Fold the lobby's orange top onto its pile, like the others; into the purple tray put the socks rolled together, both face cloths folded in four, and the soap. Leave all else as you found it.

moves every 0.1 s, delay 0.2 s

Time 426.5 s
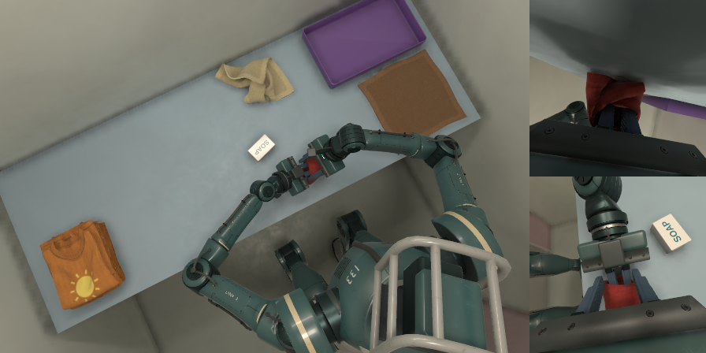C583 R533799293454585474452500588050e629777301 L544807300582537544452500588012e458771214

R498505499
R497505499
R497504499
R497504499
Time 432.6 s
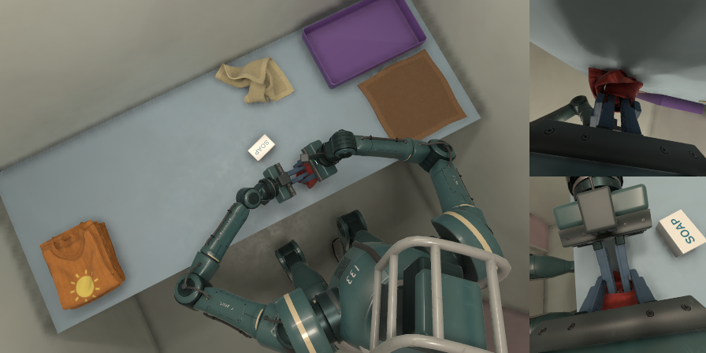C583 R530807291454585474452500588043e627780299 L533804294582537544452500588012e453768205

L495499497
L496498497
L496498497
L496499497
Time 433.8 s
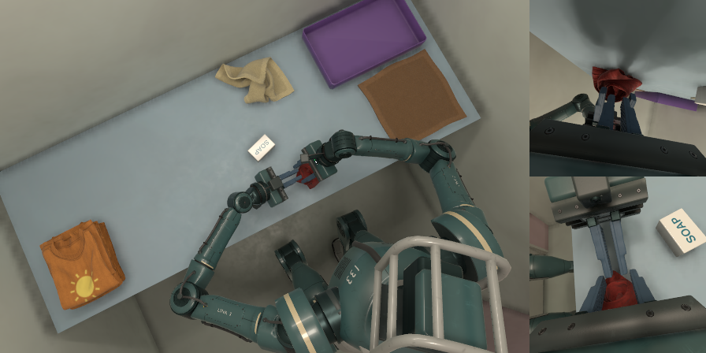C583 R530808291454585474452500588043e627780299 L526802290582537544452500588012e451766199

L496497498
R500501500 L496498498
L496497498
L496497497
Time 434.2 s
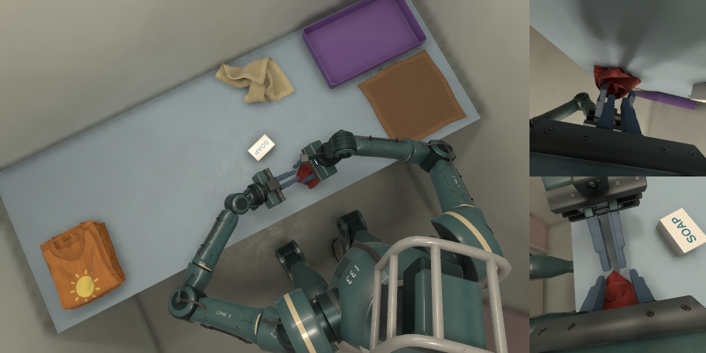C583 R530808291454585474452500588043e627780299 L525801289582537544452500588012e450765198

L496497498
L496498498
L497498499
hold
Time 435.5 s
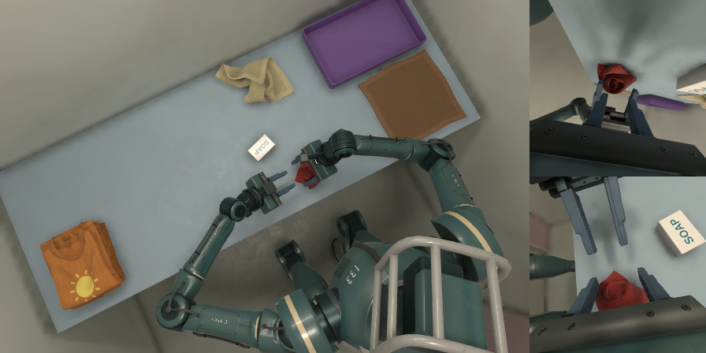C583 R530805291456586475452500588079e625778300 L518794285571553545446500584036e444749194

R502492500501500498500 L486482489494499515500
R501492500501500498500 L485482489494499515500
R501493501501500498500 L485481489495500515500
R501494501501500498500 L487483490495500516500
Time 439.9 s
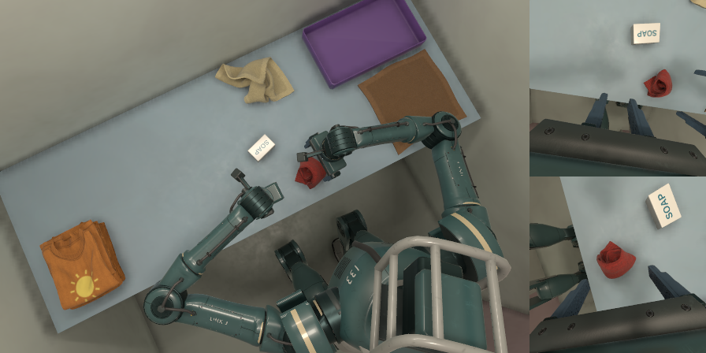C583 R541788297486599492451501587110e620755312 L500774269509599514588486544036e445727207

R504503502497498504500
R503503502497498504500
R503503501497498505500
R503503501497498505500
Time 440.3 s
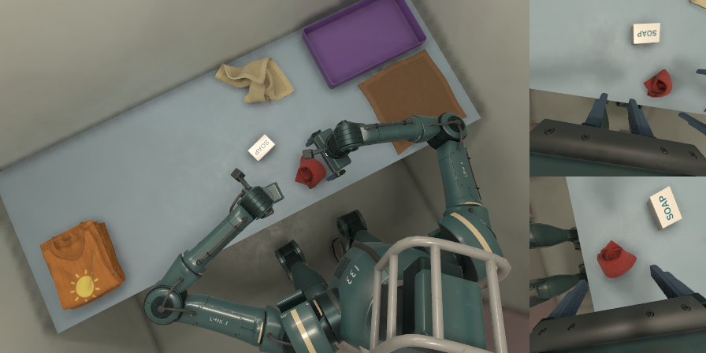C583 R543789298481597487449501586110e625757311 L500774269509599514588486544036e445727207

R503503502497498504500
R502504502497498504500
R501505501497498504500
R501505500498498504500
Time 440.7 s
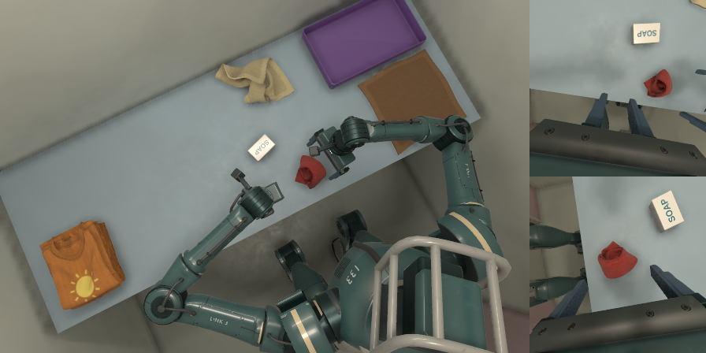C583 R544790299475595483446501584110e630759310 L500774269509599514588486544036e445727207

R500505500498498504500
R500505500497498504500
R501505500497499504500
R501505500498499503500
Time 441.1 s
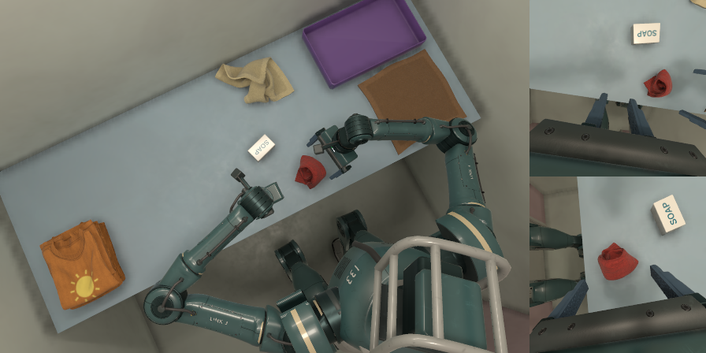C583 R544792299470593478443501582110e633762309 L500774269509599514588486544036e445727207

R500505499498498503500
R499506499498498503500
R500506500498499503500
R500505500497499503500
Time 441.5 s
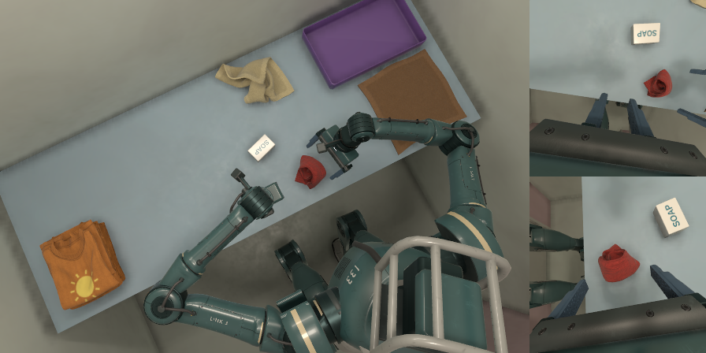C583 R544794299466590474441501581110e636764308 L500774269509599514588486544036e445727207

R500505500497498503500
R499505500498498504500
R499505499499499503500
R499505499499499502500
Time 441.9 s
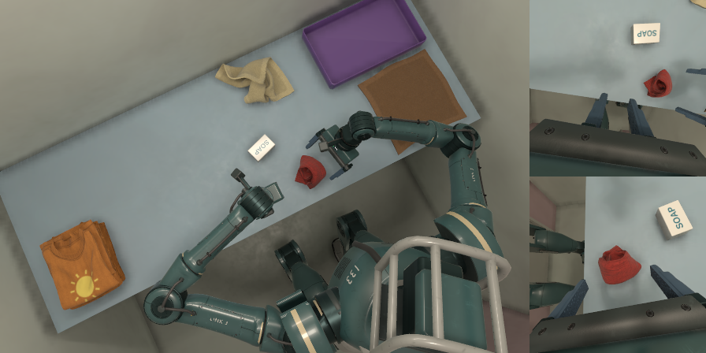C583 R544797299462587470439501580110e638766306 L500774269509599514588486544036e445727207

R499506498499499501500
R499506499
R499505499499499501500
R499505499
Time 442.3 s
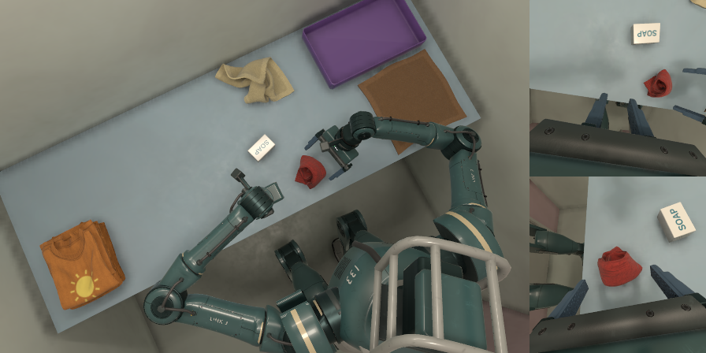C583 R544799298460586468438500579110e638767305 L500774269509599514588486544036e445727207

R499505499499500501500
R498506499499500501500
R499506499
R499505498500499501500
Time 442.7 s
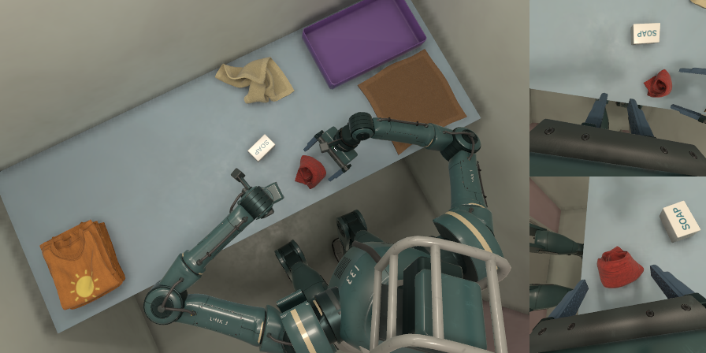C583 R543801298459585467438501578110e638769305 L500774269509599514588486544036e445727207

R498504498
R497505498
R497505498
R498505498
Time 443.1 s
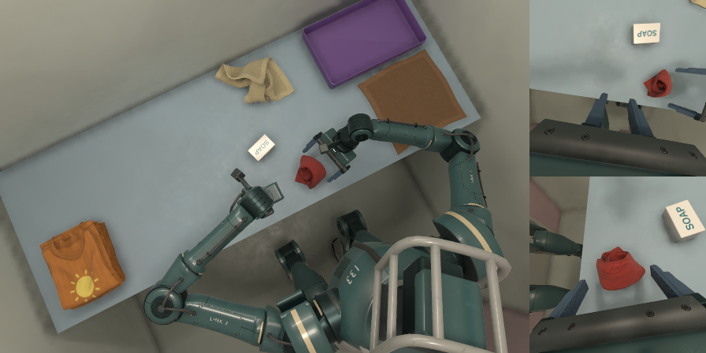C583 R543804297458584466437500578110e638770304 L500774269509599514588486544036e445727207

R498505498
R498505498
R498505498
R498504498
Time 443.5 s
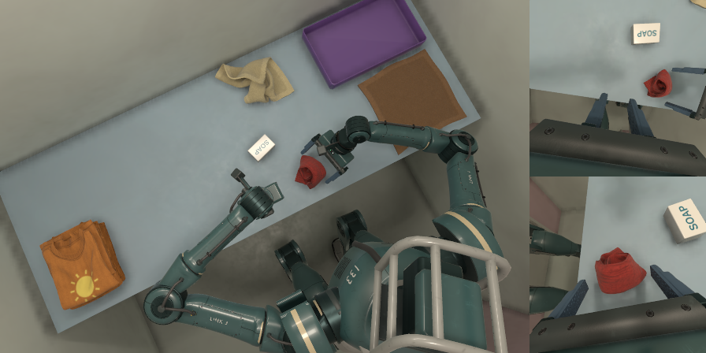C583 R542806296458584466437500578110e637771304 L500774269509599514588486544036e445727207

R497504498
R497505498
R497505498
R498504498
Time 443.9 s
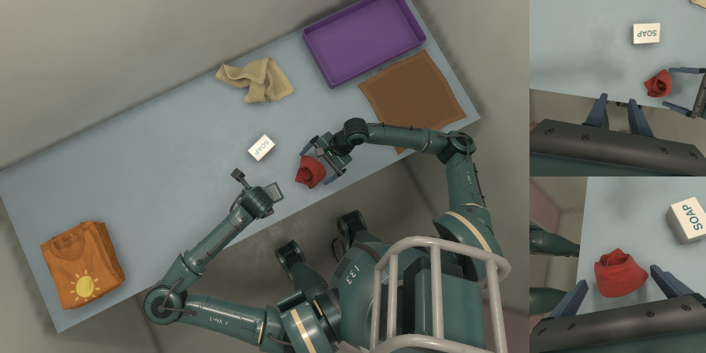C583 R541808295458584466437500578110e636772303 L500774269509599514588486544036e445727207

R498504498
R498505498
R497505498
R497505498
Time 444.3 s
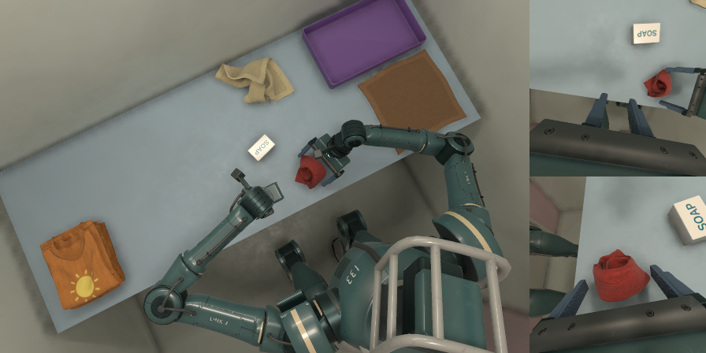C583 R540810294458584466437500578110e636773303 L500774269509599514588486544036e445727207

R498505498
R498505498
R497504498
R497504498
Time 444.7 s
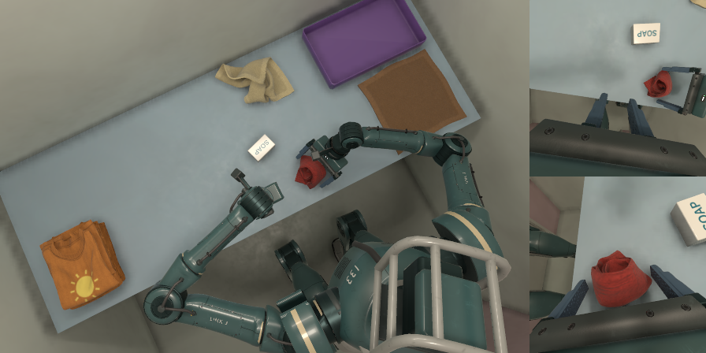C583 R539812294458584466437500578110e635774302 L500774269509599514588486544036e445727207

R497504498
R498504499
hold
hold
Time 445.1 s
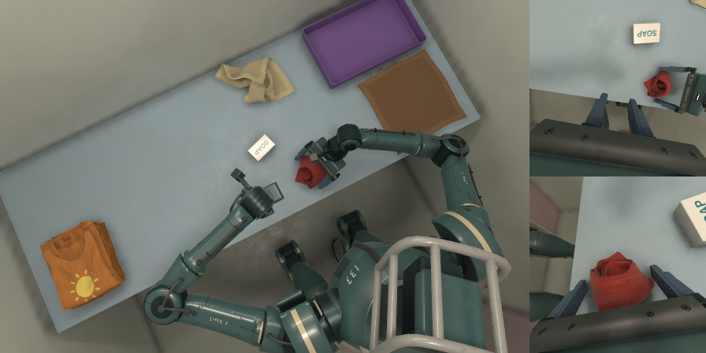C583 R537814293458584466437500578110e634775302 L500774269509599514588486544036e445727207

hold
R500500500499500500496
hold
R500500500500500500496
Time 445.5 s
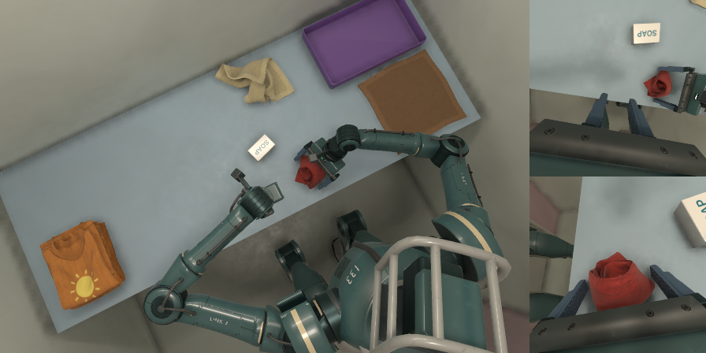C583 R537814293458584466437500578106e634775302 L500774269509599514588486544036e445727207

hold
R500500500500500500496
R500500500
R500500500500500500496
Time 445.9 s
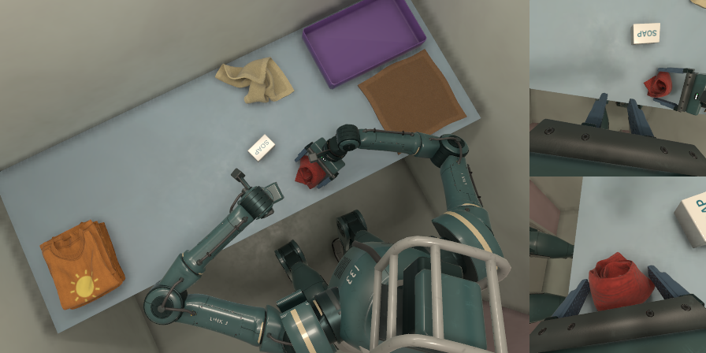C583 R537814293458584466437501578098e634775302 L500774269509599514588486544036e445727207

hold
R500500500500500500496
hold
R500500500500500500496
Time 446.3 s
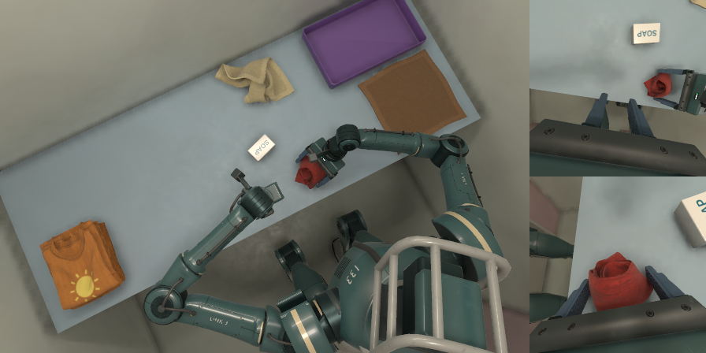C583 R537814293458584466437501578090e634775302 L500774269509599514588486544036e445727207

hold
R500500500500500500496
hold
R500500500500500500496
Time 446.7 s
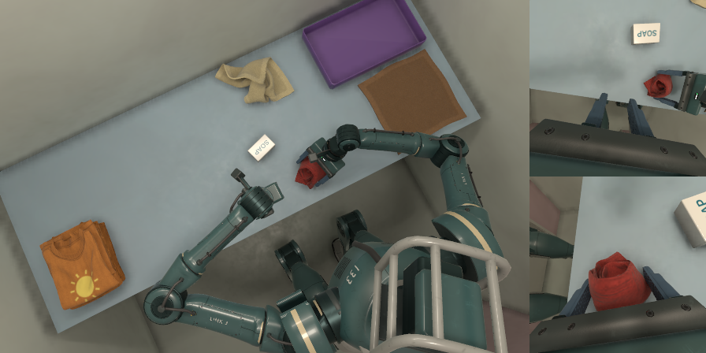C583 R537814293458584466437501578082e634775302 L500774269509599514588486544036e445727207

hold
R500500500500500500496
hold
R500500500500500500496
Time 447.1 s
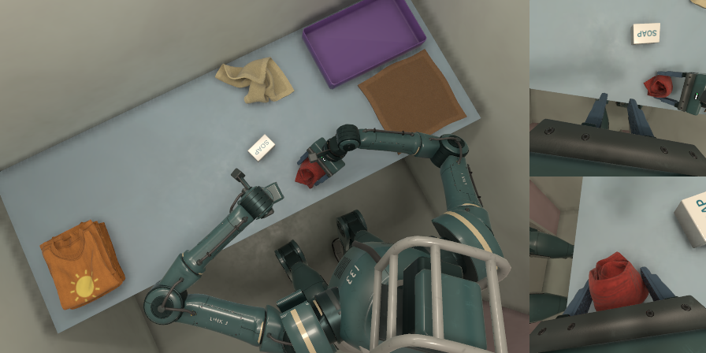C583 R537814293458584466437501578074e634775302 L500774269509599514588486544036e445727207

hold
R500500500500500500496
hold
R500500500500500500496
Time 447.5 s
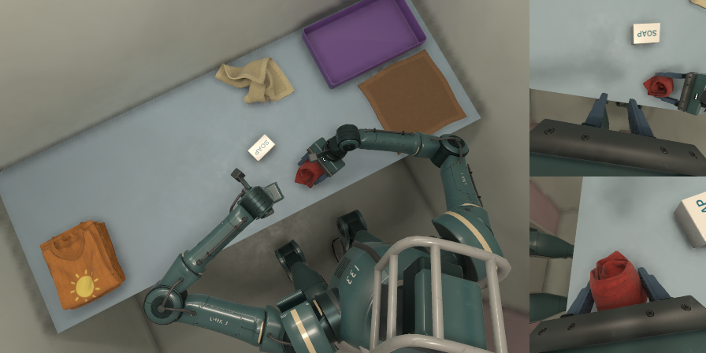C583 R537814293458584466437501578066e634775302 L500774269509599514588486544036e445727207

hold
R500500500500500500496
hold
R500500500500500500496
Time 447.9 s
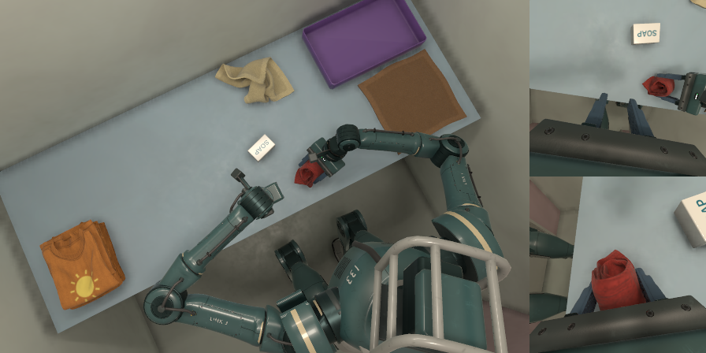C583 R537814293458584466437501578058e634775302 L500774269509599514588486544036e445727207

hold
R500500500500500500496
hold
R500500500500500500496
